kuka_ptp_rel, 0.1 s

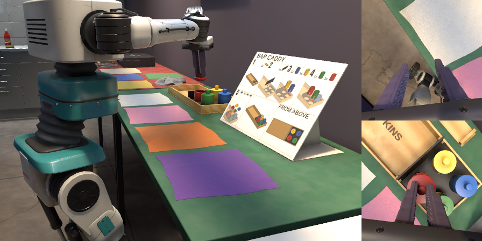R joints 91 -2 -77 50 -105 88 -147, 621 28 152, 24 8 -97, 31 -95 0, 16. L joints 84 71 -58 112 99 -115 85, 379 361 206, -1 -1 -100, 68 -73 0, 50. Torso joints 364. Base. Camera -370 -989 361, 63 72 -29, 76 -65 1

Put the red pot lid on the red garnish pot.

R: PTP_REL {A1 -0.93, A2 -0.36, A3 -0.63, A4 -0.42, A5 -0.48, A6 -0.99, A7 -0.08}
R: GRIP(9.3)
L: PTP_REL {A1 -0.04, A2 0.08, A3 0.00, A4 -0.01, A5 -0.01, A6 0.05, A7 -0.10}
